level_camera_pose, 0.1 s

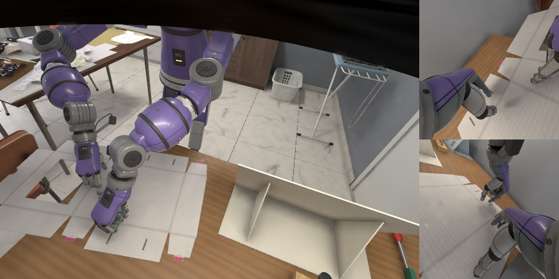R -291 575 416, 7 100 2, 25 0 -97, 72, tips 15 -12 123, 15 106 124, 6 43 75, -10 40 66. L -198 573 284, 16 98 7, 55 -15 82, 13, tips 15 -27 124, 15 -67 125, 6 -44 74, -10 -40 66. Base. Camera 607, 6 66 75, 100 -10 0
R427644354507600502525500403072t500500500i500500500m500500500r500500500 L451643321516598507555485582013t500500500i500500500m500500500r500500500 B500500500

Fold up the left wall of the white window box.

R427645354 L451643321516598507555485582014t500501500i500499500
